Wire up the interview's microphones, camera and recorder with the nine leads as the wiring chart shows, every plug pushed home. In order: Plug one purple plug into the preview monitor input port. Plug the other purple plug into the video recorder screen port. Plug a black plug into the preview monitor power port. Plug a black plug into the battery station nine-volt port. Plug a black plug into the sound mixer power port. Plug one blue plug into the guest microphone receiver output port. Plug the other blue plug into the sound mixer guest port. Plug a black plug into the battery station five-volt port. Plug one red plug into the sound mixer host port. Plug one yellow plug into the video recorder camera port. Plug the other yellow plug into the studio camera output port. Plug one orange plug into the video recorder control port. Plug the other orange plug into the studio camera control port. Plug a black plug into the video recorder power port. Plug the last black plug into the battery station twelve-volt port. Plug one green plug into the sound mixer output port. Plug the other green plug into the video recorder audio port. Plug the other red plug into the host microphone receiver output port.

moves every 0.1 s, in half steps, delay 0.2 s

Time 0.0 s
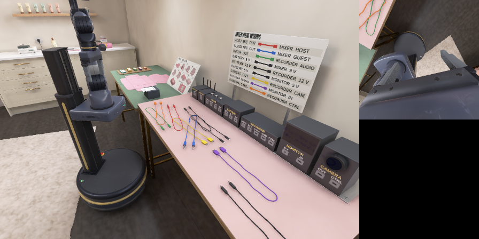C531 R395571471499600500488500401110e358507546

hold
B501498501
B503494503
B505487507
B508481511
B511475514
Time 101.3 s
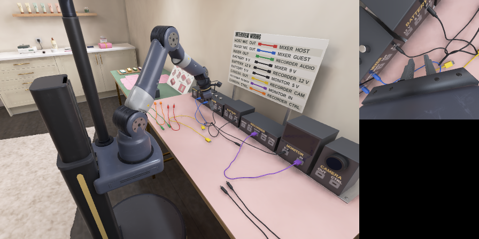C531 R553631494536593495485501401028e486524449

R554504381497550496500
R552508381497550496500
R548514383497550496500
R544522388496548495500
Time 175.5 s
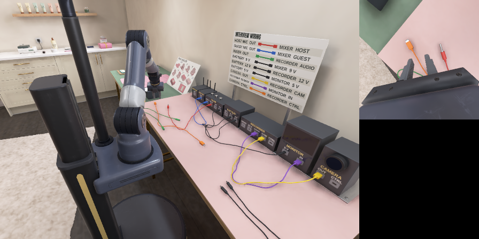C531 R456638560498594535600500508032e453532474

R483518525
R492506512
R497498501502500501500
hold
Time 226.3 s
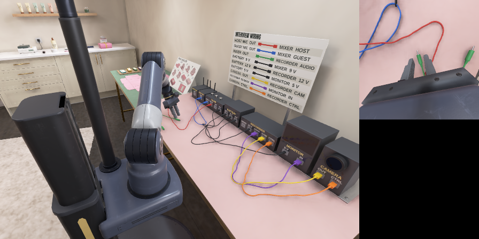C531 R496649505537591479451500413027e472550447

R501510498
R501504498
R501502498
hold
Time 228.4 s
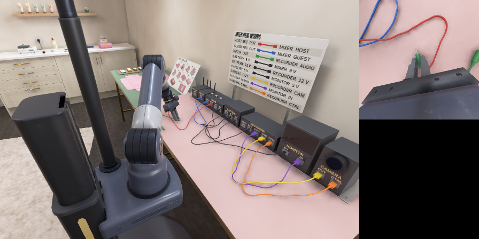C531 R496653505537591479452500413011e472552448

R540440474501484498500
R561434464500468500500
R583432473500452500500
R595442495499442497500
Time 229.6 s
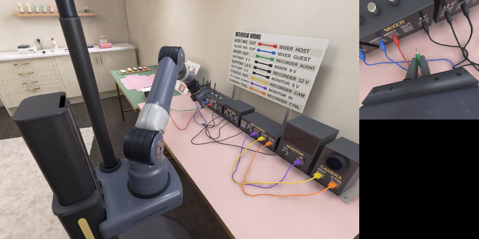C531 R543639520541589519543500410011e494545439

R520512510
hold
hold
hold
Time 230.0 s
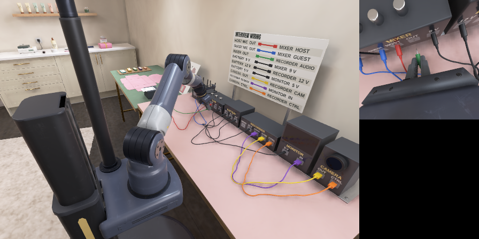C531 R549643523541589521546500411011e498550442

R506498501
R515498505
R520498506
R518498505
R515496505
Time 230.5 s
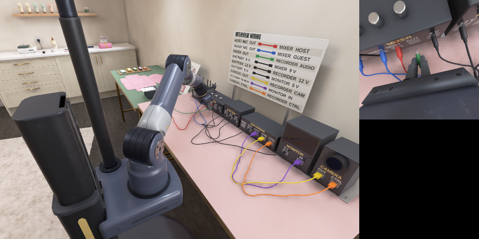C531 R551643524541589521546500411011e499552442

R514498507
R512498506
R513496505
R515496505
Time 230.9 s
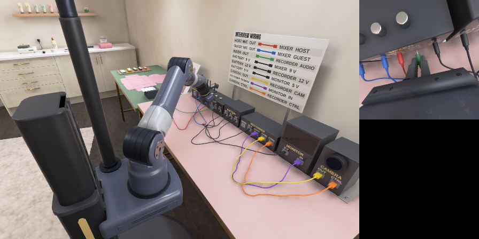C531 R555643526541589521546500411011e501555443

R517496506
R515496505
R513498505
R511498505
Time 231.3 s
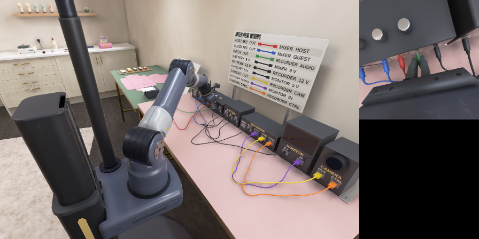C531 R557643526540589520546500411011e502557444

hold
hold
hold
R500498500
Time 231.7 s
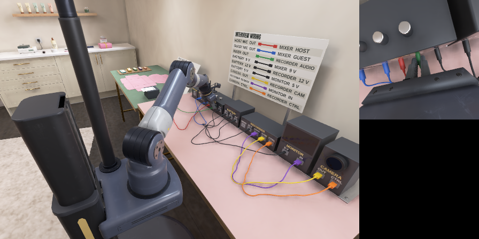C531 R557643527540589520545500411011e502558444

R495498497
R493498496
hold
hold
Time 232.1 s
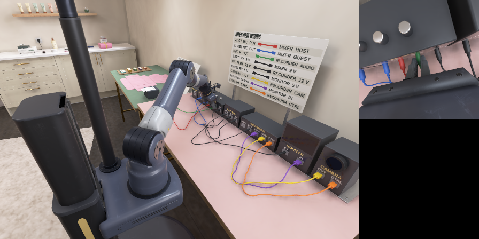C531 R557643527541589521546500411011e502557444

R499496497500500500500
hold
hold
hold
R499498497
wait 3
R499498497500500500516
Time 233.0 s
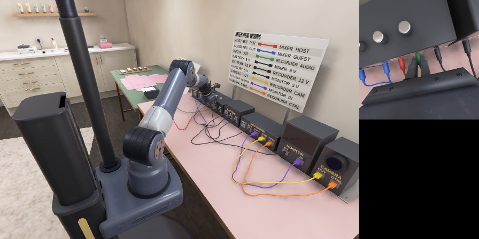C531 R557643527541589521546500411011e502557444

hold
hold
hold
R497494496
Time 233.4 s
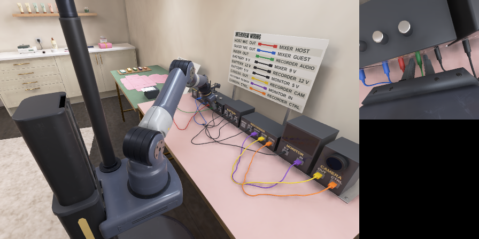C531 R557643527541589521546500411027e502557444

R489484495
R479470489
R465454480499500502500
R450444470499504502500
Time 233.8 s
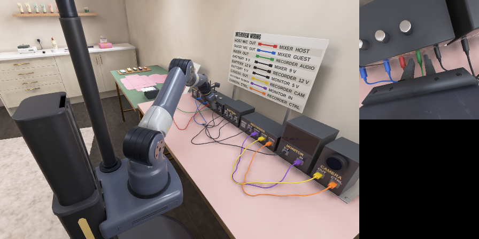C531 R555640526541589521546500411027e501554443

R432452454499524502500
R419468443499544502500
R417484442499554502500
R417494442499562502500
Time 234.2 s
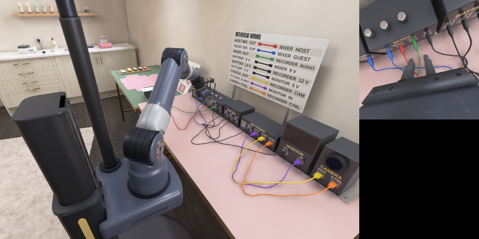C531 R542631517543589514531500405027e492541437

R420500441499564502500
R422502442499564502500
R419504443499564502500
R418504445499564502500
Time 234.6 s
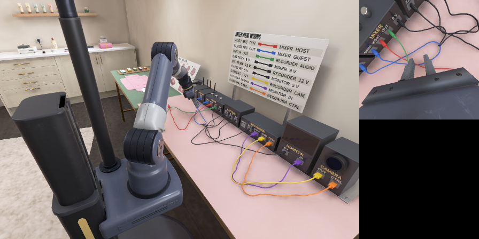C531 R524630505544590494485501401027e483537436

R416504444499564502500
R418504445499562502500
R416506444499562502500
R415510446501564503500
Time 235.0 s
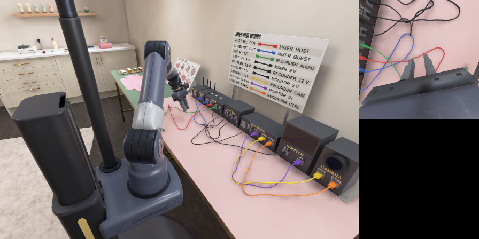C531 R506631494536590475442501419027e477536436

R416514448501564503500
R418520449501562503500
R418526449499556502500
R425530453499544502500
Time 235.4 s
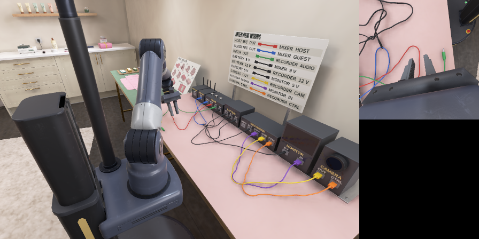C531 R488634483520591463411501454027e473534435

R442526464499524502500
R463518476501508503500
R480510487
hold
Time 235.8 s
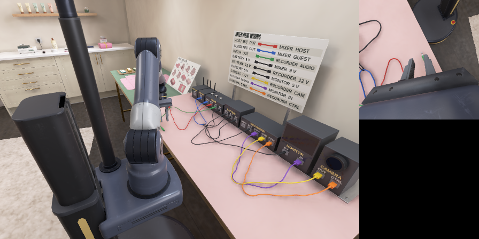C531 R475640475512591459404500473027e469533434

R501500498500500500500
hold
R500504500500496500500
R498520504500482500500
R496536507500470500500
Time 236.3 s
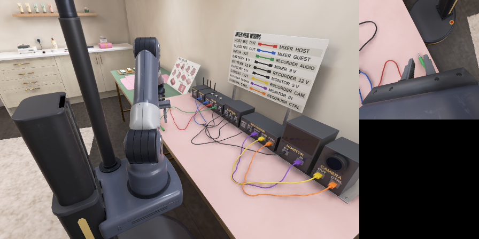C531 R475641475511591459404500473027e468534434

R495546506500474500500
R498544504500484500500
R500534500500492500500
R501522498
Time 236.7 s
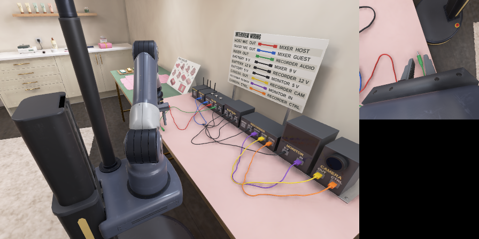C531 R474649476518591462410500457027e466538438

R501512498
R501504498
R500502500
hold
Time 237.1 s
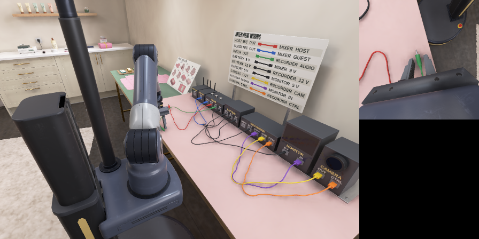C531 R474653477519590462411500455026e465540440

hold
R501502498502500501474
hold
hold
hold
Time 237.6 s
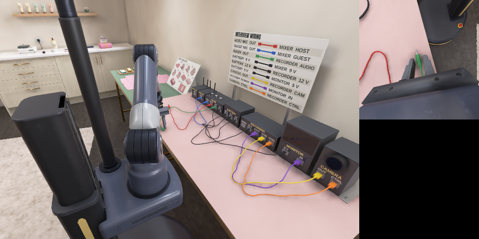C531 R474653477519591462411500455014e465540440

hold
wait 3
R505482494
R515462488500498500500
R535444475504492502500
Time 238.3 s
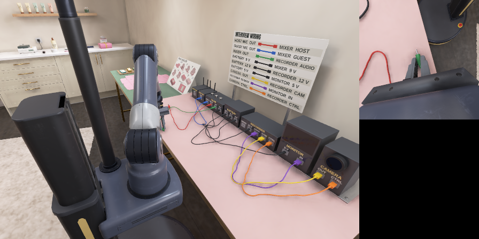C531 R474653477519591462411500455011e466539439

R554436465505484503500
R574436457509470505500
R589442453510454507500
R601454455511446510500
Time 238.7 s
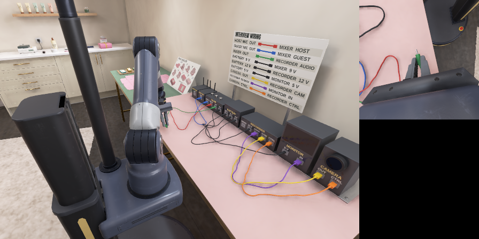C531 R483641471521592467415500447011e471527427

R605464462509444509500
R612474465507442508500
R614480466506442505500
R615484469504444502500
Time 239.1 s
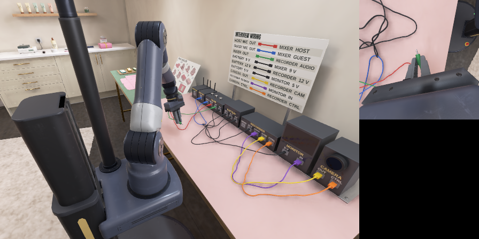C531 R504632462524596483443500418011e479517411

R617486470501444498500
R618492475498444495500
R624498482498444490500
R623508497500444487500
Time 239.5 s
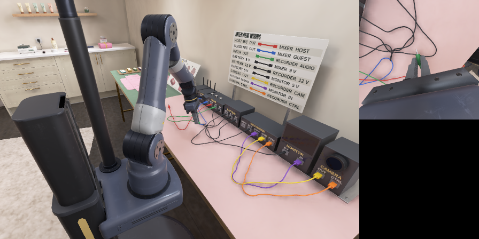C531 R529629455526596496482500402011e488515403

R622518508502444483500
R616528519504446484500
R613536529505448485500
R598540532504464488500
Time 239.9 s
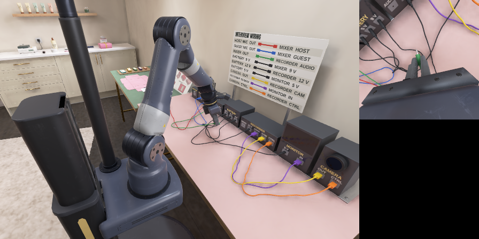C531 R555632455534594508524500403011e499519404

R582540533505480491500
R560532528503492495500
R540522518501498498500
R520512510
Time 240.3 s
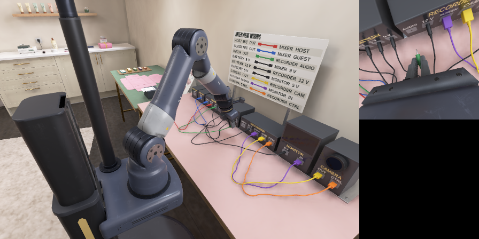C531 R575640461538591519545500411011e512528410

hold
hold
hold
R505500503
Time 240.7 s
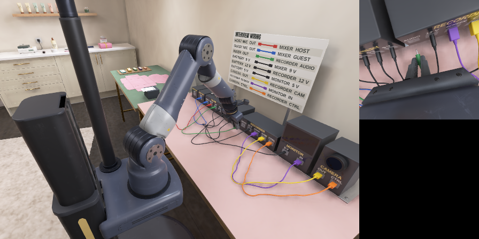C531 R579643463538590519546500411011e514530411

R512500506
R517498506
R517498506
R515498505
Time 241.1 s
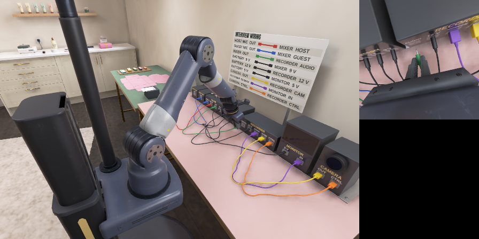C531 R582643465538591519546500411011e515531412

R514498507
R512498506
R513498505
R514498507
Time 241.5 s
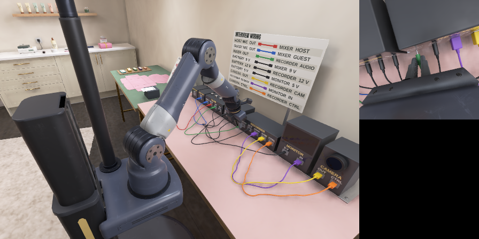C531 R585643466538591519546500411011e517533413

R516498508
R512498506
R512498506
hold
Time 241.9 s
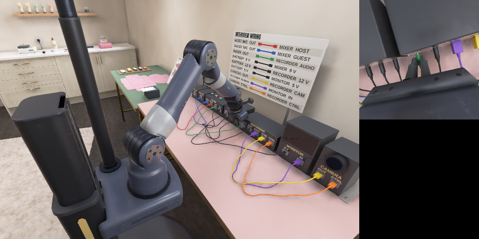C531 R587643467537591518546500411011e518534413

hold
hold
R500498500
R495498497
R493498496
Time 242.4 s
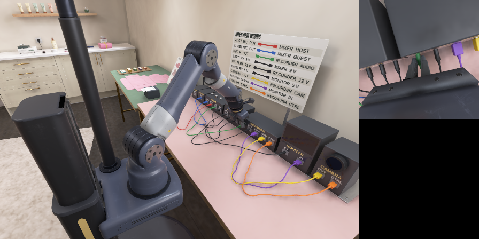C531 R587643468537591519546500411011e518535414

hold
hold
R499498497500500500500
hold
hold
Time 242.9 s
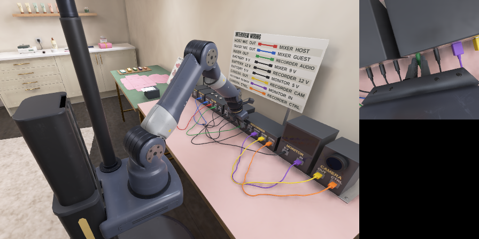C531 R587643468538590519546500411011e518534413

hold
R496498498500500500515
hold
hold
hold
